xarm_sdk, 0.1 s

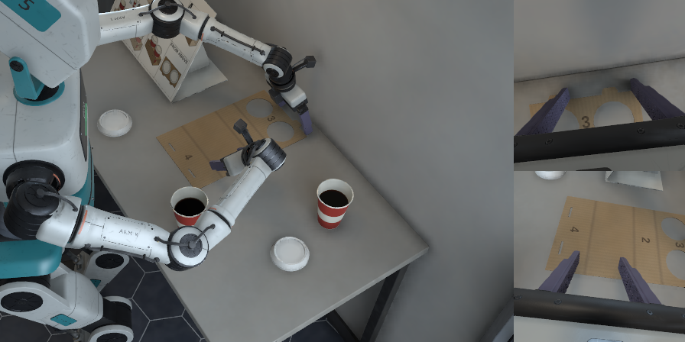R 475 80 49, -27 61 -74, 91 41 0, 74. L 690 242 15, 29 14 -95, 42 -91 0, 116. Base. Camera 298 -1041 1428, 14 61 -78, 99 -16 5
right.set_servo_cartesian([475.1, 79.7, 48.6, 179.6, -41.9, 114.6])
right.set_gripper_position(494)
left.set_servo_cartesian([690.2, 241.8, 15.3, -179.9, -18.9, 24.6])
left.set_gripper_position(771)
base.move(0.0, 0.0, 0.0)

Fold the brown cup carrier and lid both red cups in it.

right.set_servo_cartesian([475.2, 79.8, 48.6, 179.7, -41.9, 114.6])
left.set_servo_cartesian([674.9, 239.0, 13.6, -180.2, -14.6, 24.7])
left.set_gripper_position(770)
base.move(-0.1, 0.0, 0.0)
